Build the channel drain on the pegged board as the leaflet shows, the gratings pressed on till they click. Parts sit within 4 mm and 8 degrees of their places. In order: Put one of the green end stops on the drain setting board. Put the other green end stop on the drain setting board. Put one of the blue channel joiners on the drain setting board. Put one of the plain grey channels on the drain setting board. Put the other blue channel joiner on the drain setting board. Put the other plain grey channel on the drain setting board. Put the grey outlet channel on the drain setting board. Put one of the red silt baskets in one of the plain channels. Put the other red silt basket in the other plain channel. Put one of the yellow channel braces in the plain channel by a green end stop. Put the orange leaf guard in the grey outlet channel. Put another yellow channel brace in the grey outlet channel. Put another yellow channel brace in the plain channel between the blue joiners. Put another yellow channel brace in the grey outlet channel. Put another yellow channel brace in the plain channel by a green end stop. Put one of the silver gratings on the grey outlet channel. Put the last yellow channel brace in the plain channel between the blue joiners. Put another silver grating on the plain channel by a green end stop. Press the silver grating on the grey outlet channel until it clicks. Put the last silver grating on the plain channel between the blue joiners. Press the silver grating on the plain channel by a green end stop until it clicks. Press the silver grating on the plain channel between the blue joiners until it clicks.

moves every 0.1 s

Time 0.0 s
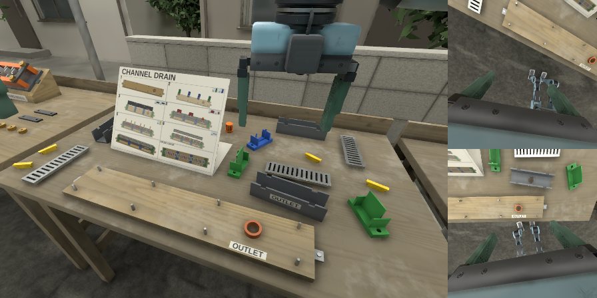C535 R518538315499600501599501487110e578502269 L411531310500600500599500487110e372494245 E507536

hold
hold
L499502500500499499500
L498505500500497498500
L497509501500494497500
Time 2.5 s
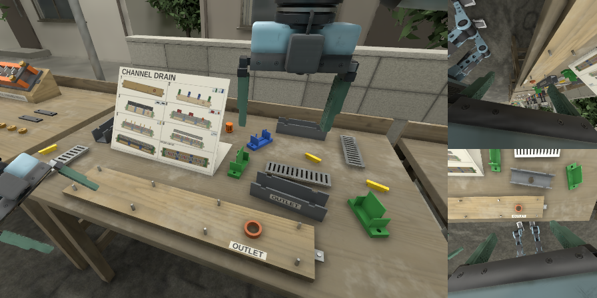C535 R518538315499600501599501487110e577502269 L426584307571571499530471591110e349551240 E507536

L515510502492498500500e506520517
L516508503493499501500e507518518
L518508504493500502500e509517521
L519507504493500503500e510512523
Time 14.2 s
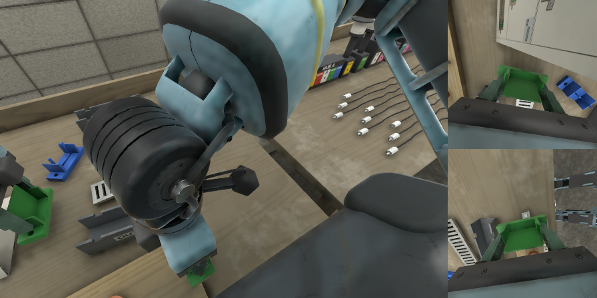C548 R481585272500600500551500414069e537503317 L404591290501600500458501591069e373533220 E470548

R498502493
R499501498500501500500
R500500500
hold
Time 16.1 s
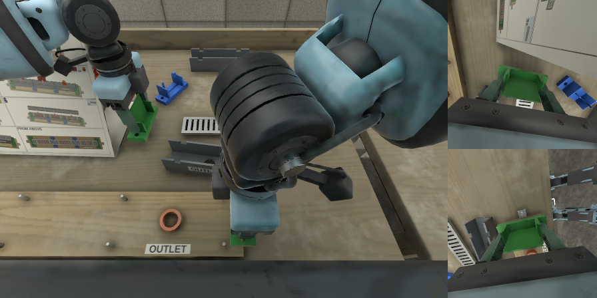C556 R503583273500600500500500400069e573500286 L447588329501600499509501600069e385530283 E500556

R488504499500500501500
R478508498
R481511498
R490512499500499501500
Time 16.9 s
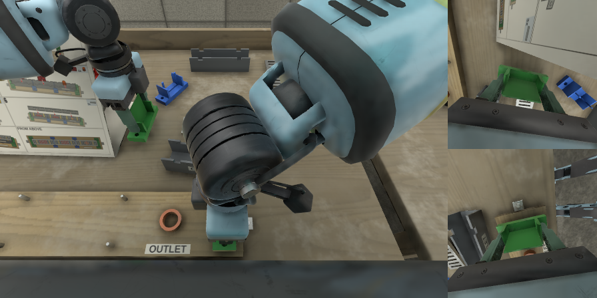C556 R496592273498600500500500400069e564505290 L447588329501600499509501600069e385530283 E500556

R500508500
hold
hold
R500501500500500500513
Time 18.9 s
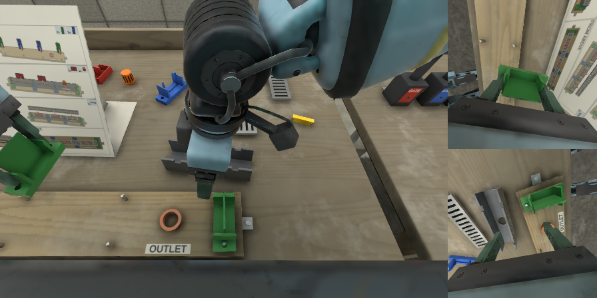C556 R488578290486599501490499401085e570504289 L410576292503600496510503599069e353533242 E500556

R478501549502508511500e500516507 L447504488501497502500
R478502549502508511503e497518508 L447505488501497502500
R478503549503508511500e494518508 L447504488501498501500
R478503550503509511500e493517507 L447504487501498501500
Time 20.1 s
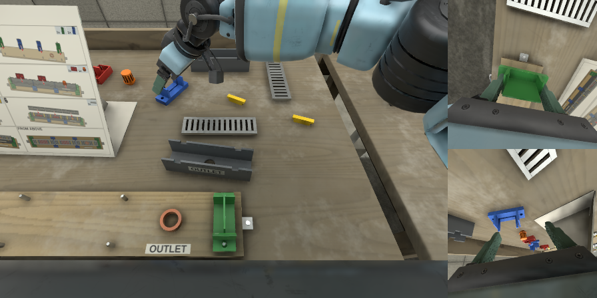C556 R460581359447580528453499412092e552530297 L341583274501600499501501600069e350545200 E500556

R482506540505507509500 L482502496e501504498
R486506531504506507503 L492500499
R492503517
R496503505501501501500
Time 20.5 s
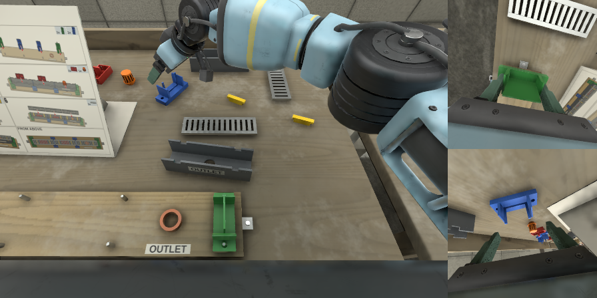C556 R456584370443574534447499415095e541538296 L337583273501600499500501600069e350546200 E500556

R498499501
hold
hold
L500500500
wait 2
R502508502501500500500 L510503500
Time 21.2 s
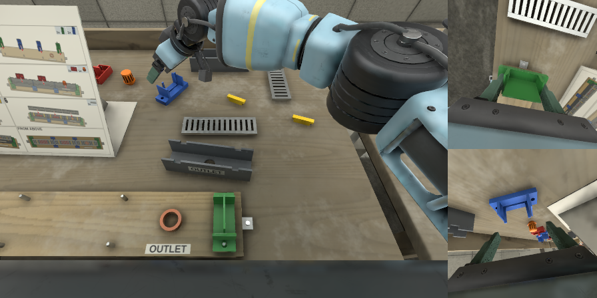C556 R455584370443574535447499415095e541538296 L337583273501600499500501600069e350546200 E500556

R503516503 L519506500
R503521502501501500500 L518508500
R501522501 L513509500
R500520500 L507510500
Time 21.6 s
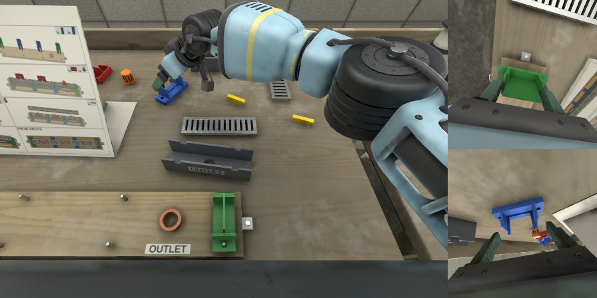C556 R456592371443574537446501416095e541542296 L344587273501600499500501600069e350546198 E500556

R500517500500500500469 L503511500
R500510500 L501512500
R500505500 L500512500
L500511500
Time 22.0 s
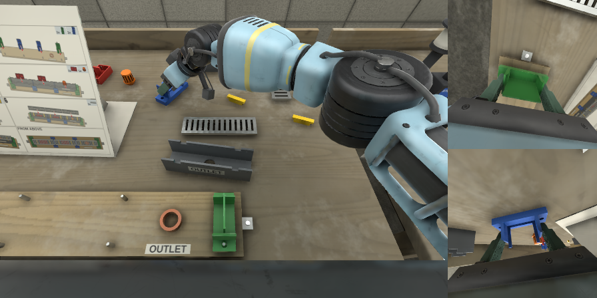C556 R456597371443573537446501416070e541545296 L345592273501600499500501600069e350546198 E500556

R500501500 L499510500
L500506500
R500501500500500500492 L500502500
hold
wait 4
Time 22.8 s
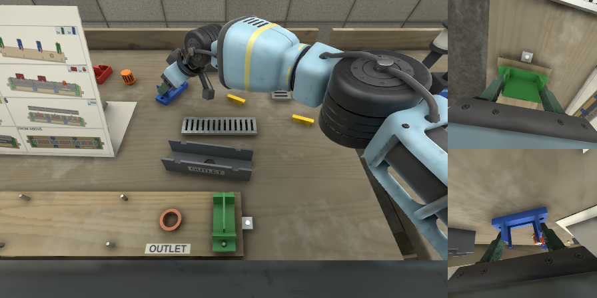C556 R456597371443573537446501416069e540546296 L345594274501600500500500600069e350546198 E500556

hold
hold
L500502500500500500513
hold
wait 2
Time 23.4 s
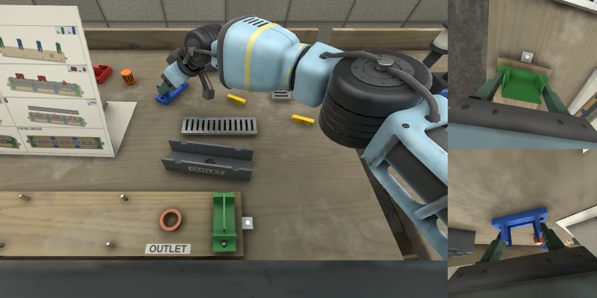C556 R456597371443573537446501416069e541545296 L345595274501600500500500600082e350546197 E500556

R499494498500499500500 L500495500e500502501
R499482494500498500500 L500485500e500504501
R500471485500496500500 L500473500
R500466472500494499500 L500463500
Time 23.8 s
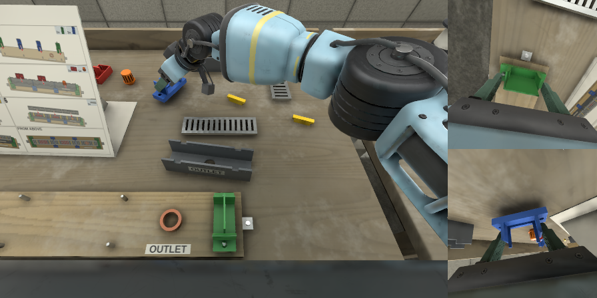C556 R456590368442574535449501414069e545541297 L345588273501600500500500600082e350546198 E500556

R500469461500492500500e528469503 L500462500
R499476455500491500500 L500468500
R499485451499491500500 L500478500e498492504
R499491449499492500500 L500489501e498490502
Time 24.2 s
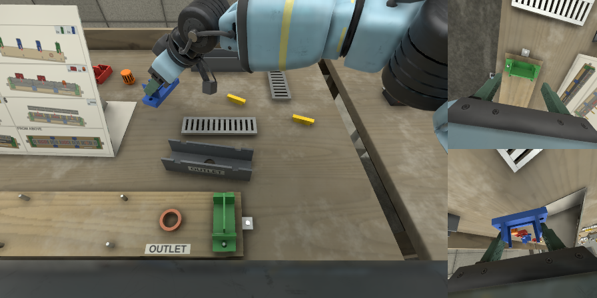C556 R455579349438574528460501408069e556528297 L345574273501600500500500600082e350544201 E500556

R499496448500492500500 L500497500
R498499447500492500500
R498500447500492500500
R499501448499491499500 L500500500
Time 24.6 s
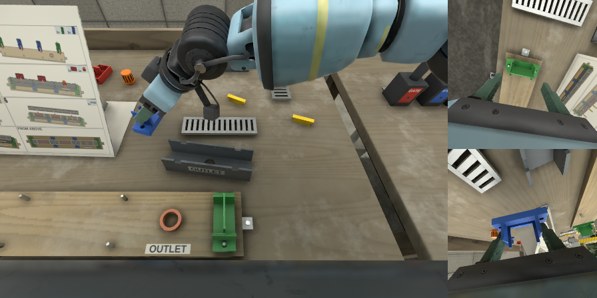C556 R455578326435574521471501404069e562521296 L345573274501600500500500600082e350543201 E500556

R499500447499491499500
R499499448500492500500e502486496
R499501448500492500500e498486496
R498502448500492500500
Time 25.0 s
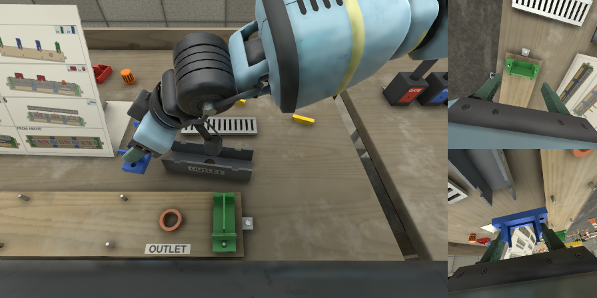C556 R454578302434574512484501401069e564516294 L345573273501600500500500600082e350543201 E500556

R498503448500492500500
R499504449499492500500
R499506455499492500500e491499500
R499508464500494500500
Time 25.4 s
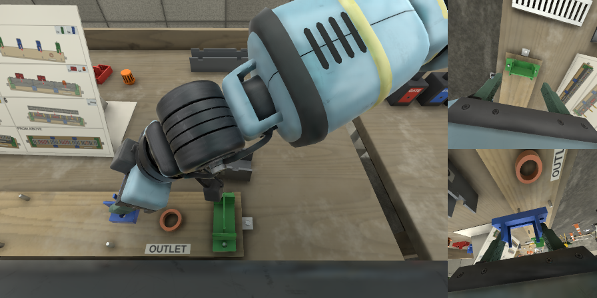C556 R453580280433574504495501400069e561515294 L345573274501600500500500600082e350543201 E500556

R500506475500496500500
R500503488
R500501496500499500500
hold
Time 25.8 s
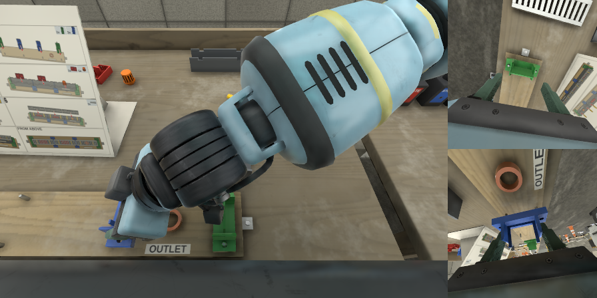C556 R453582273433574501499501400069e559516295 L345573274501600500500500600082e350543201 E500556

hold
hold
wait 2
R490502500
R480504499
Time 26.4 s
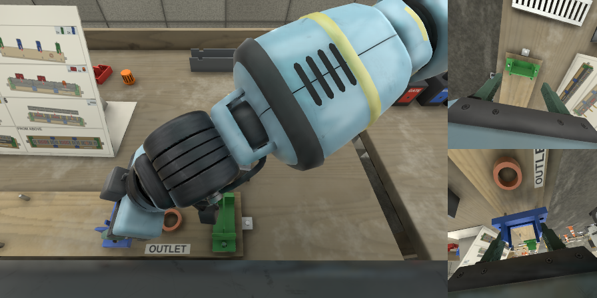C556 R450583273433574501500501400069e557517295 L345573274501600500500500600082e349543201 E500556

R479506499500500501500
R484507500e486507501
R492509500e492505501
R497510500
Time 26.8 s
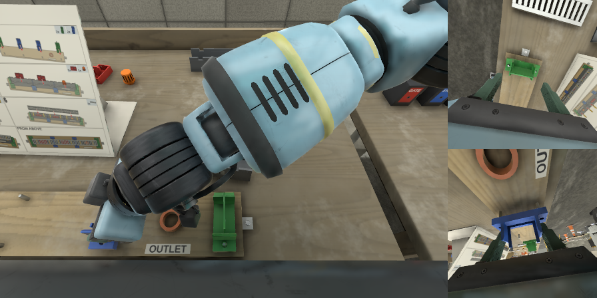C556 R444586273432573501500501400069e550520295 L345573274501600500500500600082e350543201 E500556

R500512500
R500513500
R500512500
R500510500
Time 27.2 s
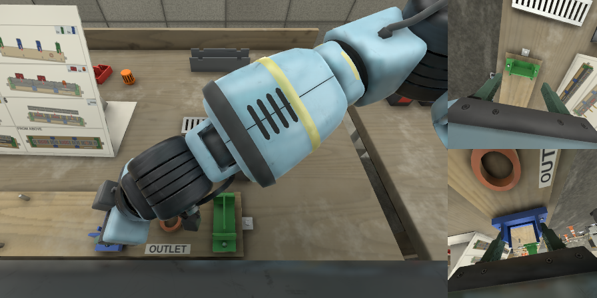C556 R444591273432573501500501400069e550525296 L345573274501600500500500600082e350543201 E500556

R500506500
R500502500
R501502500500500500500
hold
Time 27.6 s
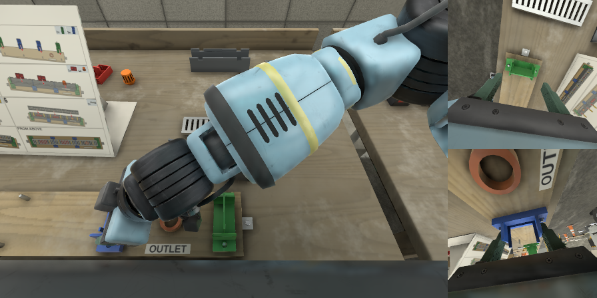C556 R444592273432573501500501400069e550526297 L345573274501600500500500600082e350543201 E500556

R500502500500500500513
hold
hold
hold
R501498500 L499499501500499500500
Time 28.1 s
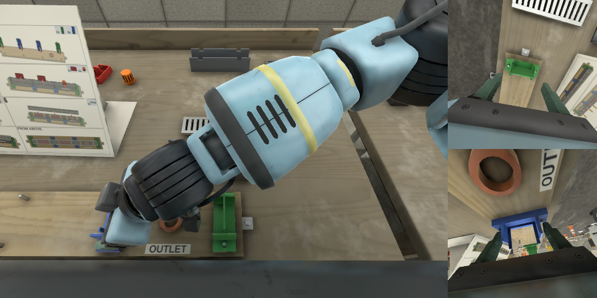C556 R444593273432573501500500400082e550527297 L345573274501600500500500600082e350543201 E500556

R501491500 L497498505500494499500
R500483501e502482497 L493496511500490498500
R500474501e501473494 L489495517501486496500
R500468500 L487494520501483495500
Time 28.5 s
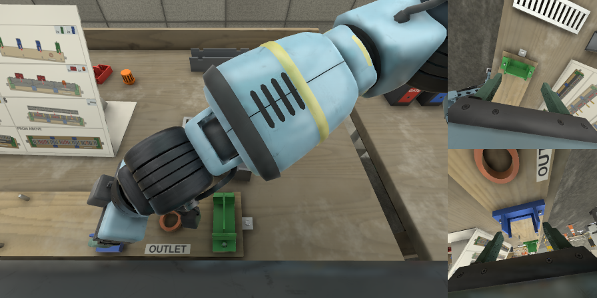C556 R444585273432573501499500400082e550520295 L342572278504600500486500599082e349542205 E500556

R500470499 L487495522501482496500
R500477500 L487496522501482496500
R500486500 L486497522502482496500
R499494500 L485497523503482496500
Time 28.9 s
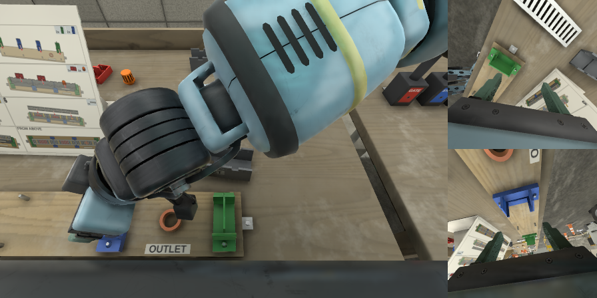C556 R444575273432573501499501400082e552513293 L336570288511599504459501591082e348539215 E500556

L486498522503482496500
L486498523503482496500
L485498523503482497500
L485498523503482497500
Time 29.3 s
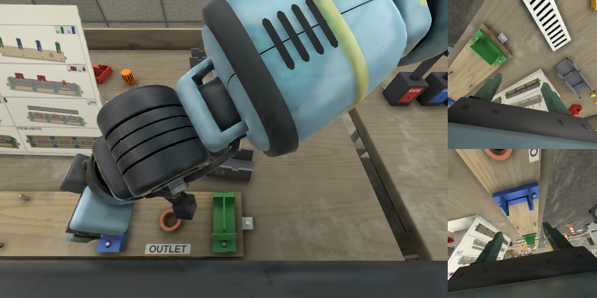C556 R444575273432573501500501400082e552513293 L330568298515598512436501577082e349537223 E500556

L485498523504482497500
L485498523504482497500
L485498523504482498500
L485499523505482498500
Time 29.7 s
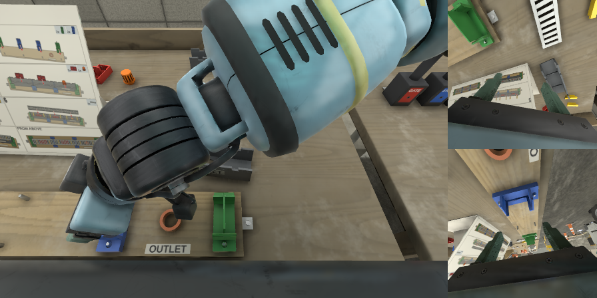C556 R444575273432573501500501400082e552513293 L323568308516596521417501556082e350536231 E500556

L484499523505482498500
L484499523505482498500
L484500523505482499500
L483501523505482499500e506495517
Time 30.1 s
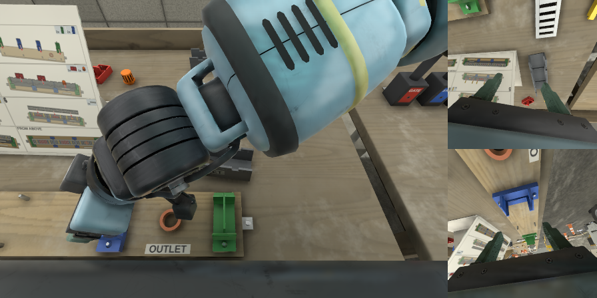C556 R444575273432573501500501400082e552513293 L316567318511594532405501531082e352535239 E500556

L483501524505482499500e507494518
L484502523505483500500
L486504519504485501500
L489504514503488501500
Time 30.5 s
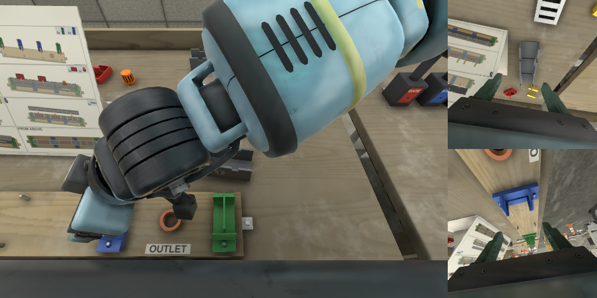C556 R444575273432573501500501400082e552513293 L309569328503592540400501506082e355534247 E500556

L494502507502493500500
hold
hold
L500500500
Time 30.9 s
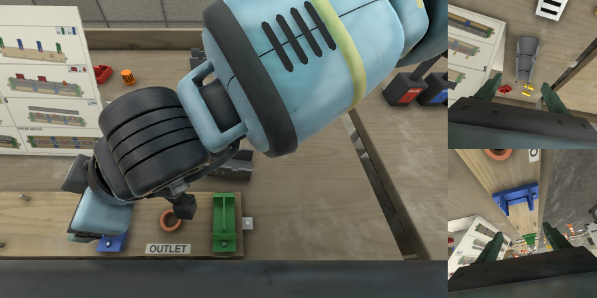C556 R444575273432573501500501400082e552513293 L308569330501591542400501500082e355534248 E500556

hold
B507504500
B520510500
R499501503 L499503503500500500500 B533517501
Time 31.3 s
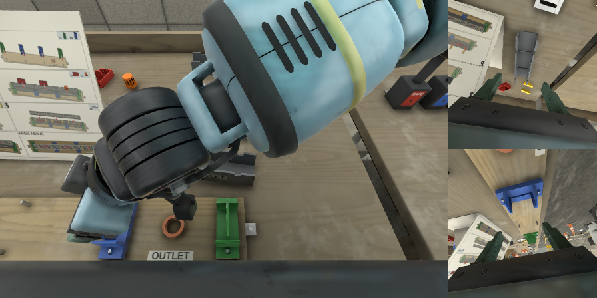C555 R444575274432573501500501400082e552513293 L307569330500591542400500500082e356534247 E500556

L498505505 B543523501
B548526500
B550526500
B545523501
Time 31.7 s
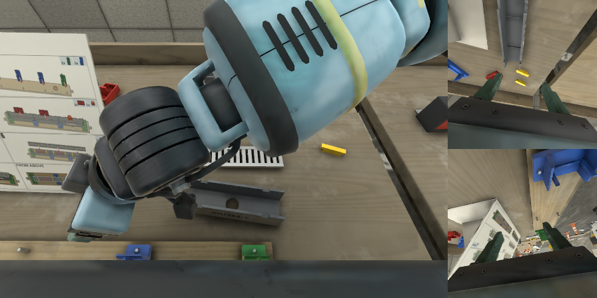C556 R444575273432573501500500400082e554513290 L308570330500591542400500500082e357534245 E500556

B537519501
B526514500
B512507500
hold
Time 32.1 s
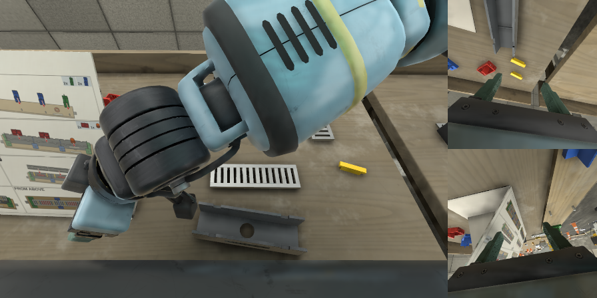C556 R444575273432573500500500400082e553513293 L308570330501591542400501500082e356534247 E500556

hold
hold
hold
hold
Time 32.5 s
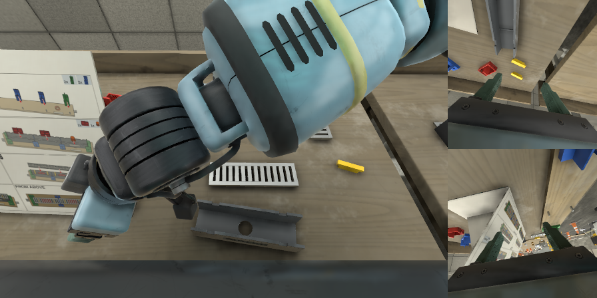C556 R444575273432573501500500400082e552513293 L308570330500591542400500500082e355534248 E500556

hold
hold
R514497503500500498500
R528494508500501495500
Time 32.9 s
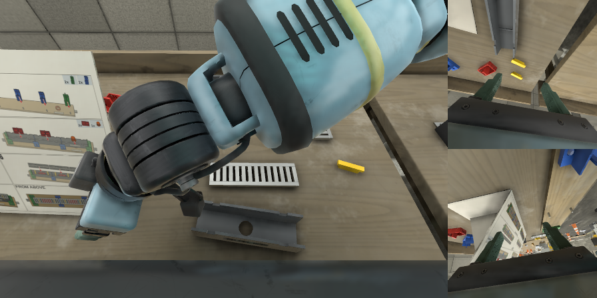C556 R448574274433575501499501400082e554512293 L308570330500591542400500500082e355534248 E500556

R537494517500501493500
R541497527500500491500
R540501535500500491500e535498496
R536503540500500491500
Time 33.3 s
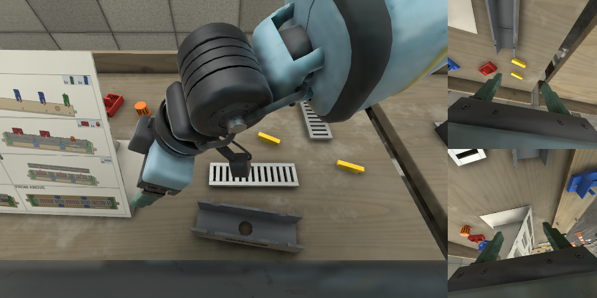C556 R465573287443582502498501400082e569509292 L308570330500591542400500500082e355534248 E500556

R534504542500500491500
R533504542500500492500
R533505542500500492500
R534505542500500491500
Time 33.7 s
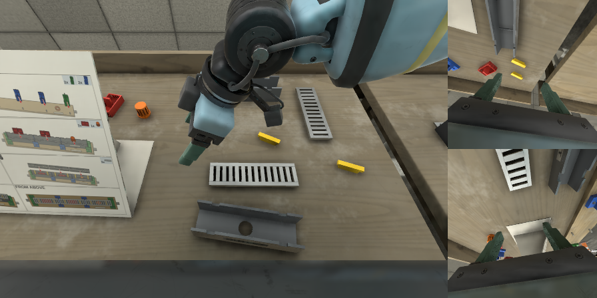C556 R481575305454589501499501400082e579514291 L308570330500591542400500500082e355534248 E500556

R534505541500500491500
R534505541500500491500e507504499
R534506541500500491500e504501499
R535506541500500491500
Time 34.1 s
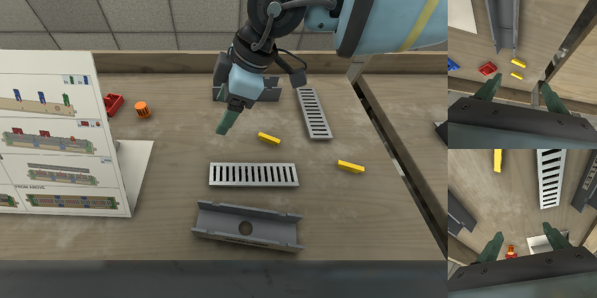C556 R494577321465594501499500400082e583517291 L308569330500591542400500500082e355534248 E500556

R535507540500500491500
R535508540500500491500
R534508540501500491500
R535508541501500491497
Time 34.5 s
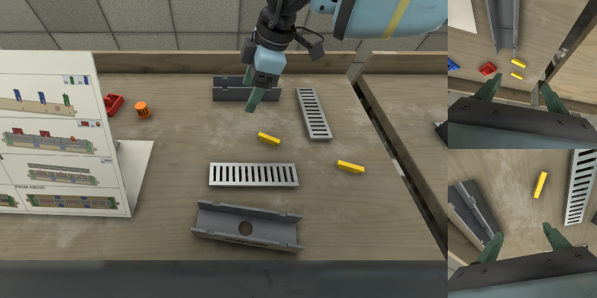C556 R512581341479598501499500400082e582520292 L308570330500591542400500500082e355534248 E500556

R535508540501500491500
R535509540500500491500
R534509540500500491500
R533509539501500492500
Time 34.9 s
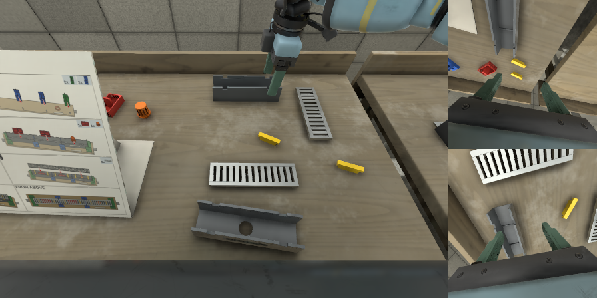C556 R528585359492600500499500400079e576524295 L308570330500591542400500500082e355534248 E500556

R528506534501500493500
R523505527501500494500
R512503515501500496500
R504501505
